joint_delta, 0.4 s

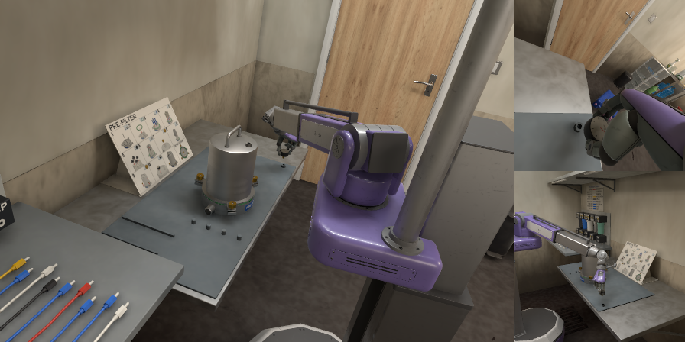R joints 62 74 255 -38 -66 86, 320 -727 800, 0 0 -100, -70 -72 0, 36, tips 15 20 122, 24 70 123, 6 71 123, -8 29 64, -17 31 57. Torso joints 706. Base. Camera 194 845 1555, 13 -86 -49, -96 -23 14

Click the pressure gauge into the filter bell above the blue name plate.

R445544419506428520485t503529490i498483496m500484495r500500499l500500501 B500500500
